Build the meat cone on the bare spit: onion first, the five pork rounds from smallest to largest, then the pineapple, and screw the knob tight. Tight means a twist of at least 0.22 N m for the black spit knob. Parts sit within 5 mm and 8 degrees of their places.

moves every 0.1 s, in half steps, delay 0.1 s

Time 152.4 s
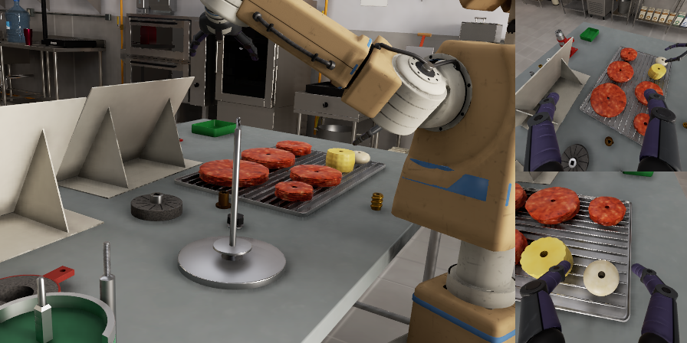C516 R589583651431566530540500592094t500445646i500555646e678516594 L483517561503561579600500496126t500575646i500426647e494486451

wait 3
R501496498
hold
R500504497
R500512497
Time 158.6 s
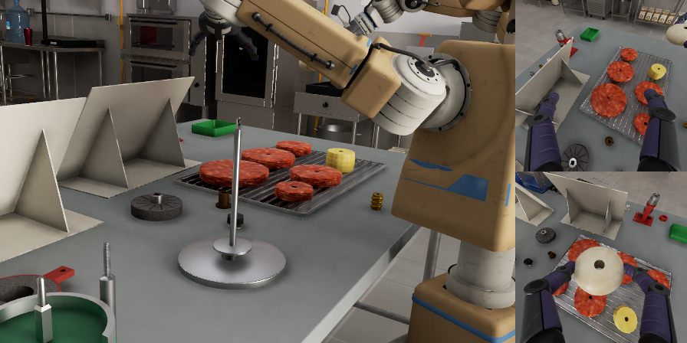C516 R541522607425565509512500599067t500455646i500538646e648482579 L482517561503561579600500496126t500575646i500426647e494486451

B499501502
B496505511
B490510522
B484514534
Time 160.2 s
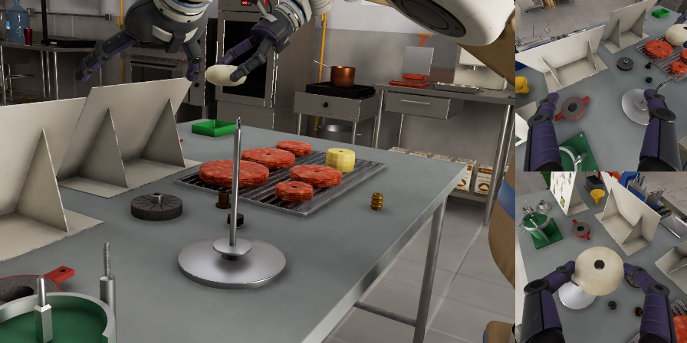C516 R488522487433566465453500588067t500455646i500538646e593482528 L466517416457561567584500554126t500575646i500426647e535486337

B482517539
B487513530
B492507518
hold
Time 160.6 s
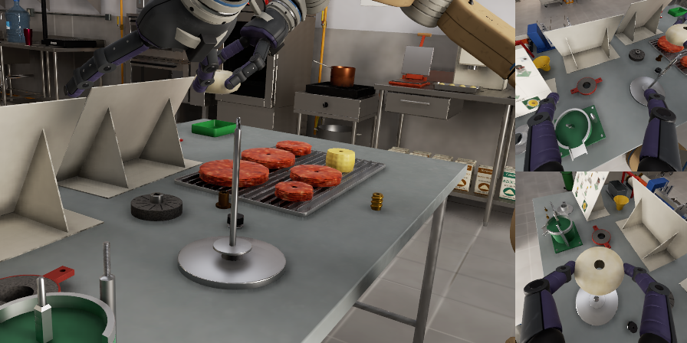C516 R487522462438566458444500583067t500455646i500538646e585482513 L472517389450560562578500563126t500575646i500426647e552486316

hold
hold
hold
hold
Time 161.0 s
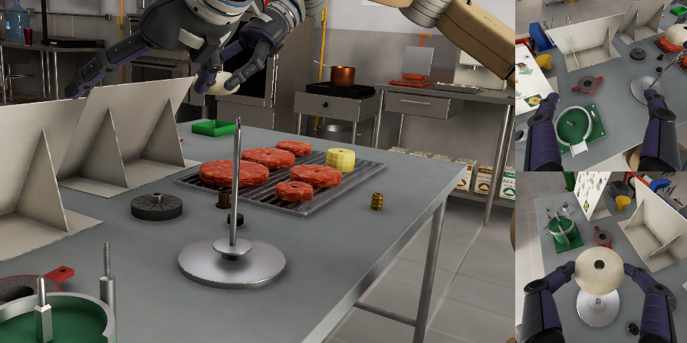C516 R487522462438565457443500582067t500455646i500538646e585482511 L473517389449561561577500564126t500575646i500426647e554486314

hold
hold
R503502502
R503508502
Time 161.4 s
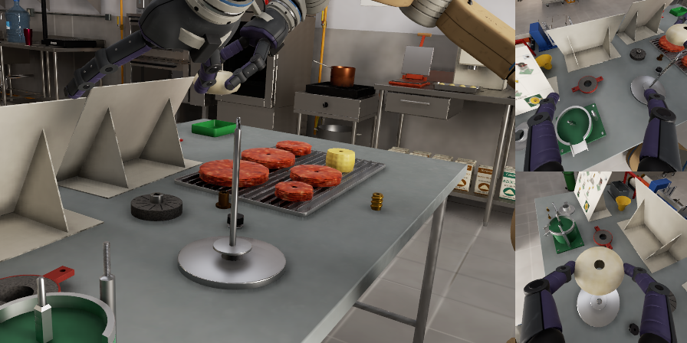C516 R487522462438565457443500582067t500455646i500538646e585482511 L473517388449561561577500563126t500575646i500426647e554486314

R503514502
R503518502
R503516502
R503512502
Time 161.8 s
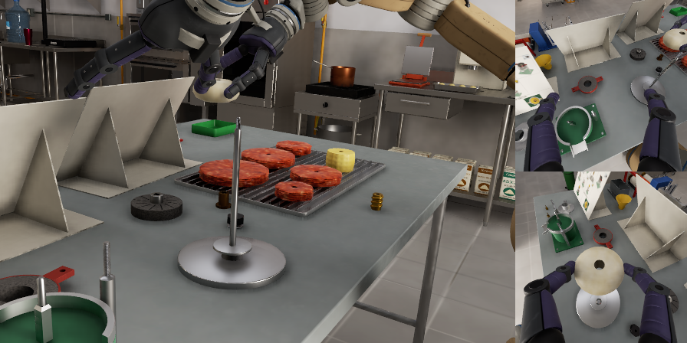C516 R487526462438565457443500582067t500455646i500538646e584483512 L473517389449561561577500563126t500575646i500426647e554486314

hold
R504498501
hold
hold
hold
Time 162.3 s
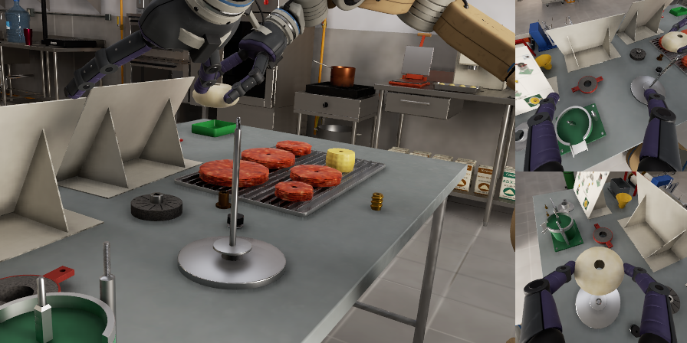C516 R487527462438565457443500582067t500455646i500538646e584484513 L473517389449561561577500563126t500575646i500426647e554486314

hold
R503498500
R504498498
hold
R504496501
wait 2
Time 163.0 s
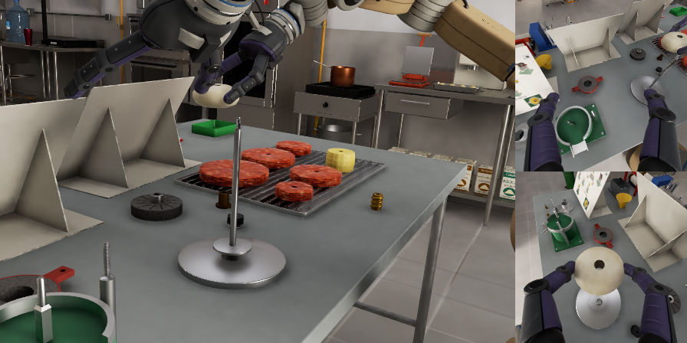C516 R487527461438565457443500582067t500455646i500538646e584484513 L473517389449561561577500563126t500575646i500426647e554486314

R512498507
R522498514
R535498524
R541500528
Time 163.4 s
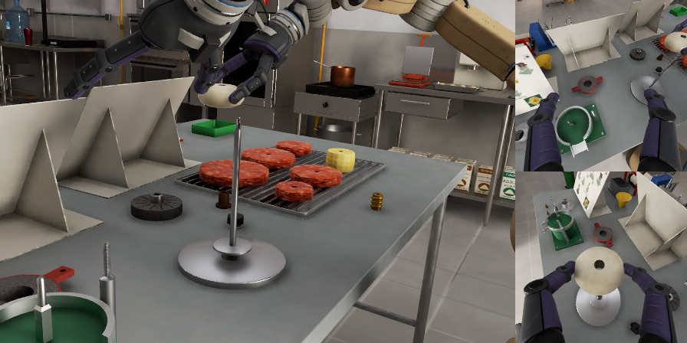C516 R489527463438565457443500582067t500455646i500538646e586484515 L473517388449561561577500563126t500575646i500426647e554486314

R538502526
R527506520
R516510509
R508514503
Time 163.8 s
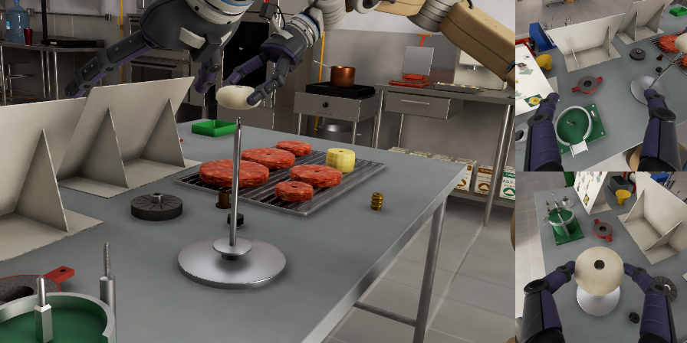C516 R496529468437565457443500582067t500455646i500538646e591484523 L473517389449561561577500563126t500575646i500426647e554486314

R504518501
R504520501
R503522500
R502526501
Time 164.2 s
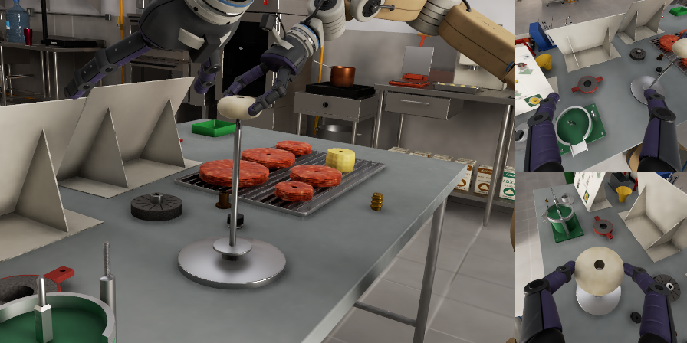C516 R496533468438565457443500582067t500455646i500538646e591486525 L473517389449561561577500563126t500575646i500426647e554486314

R502532501
R504538501
R504552501
R503566500
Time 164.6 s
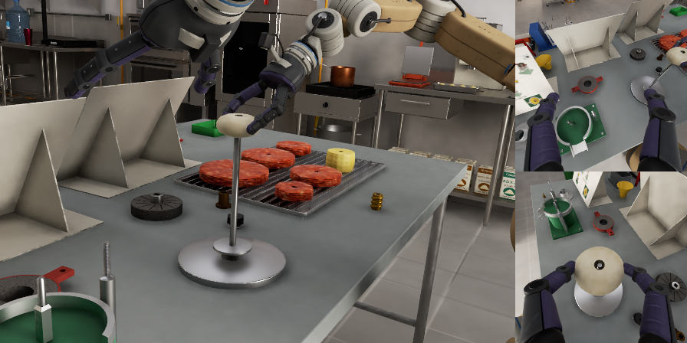C516 R496542469438565457443500582067t500455646i500538646e590490526 L473517389449561561577500563126t500575646i500426647e554486314

R503572500
R504574501
R504574501
R504574501
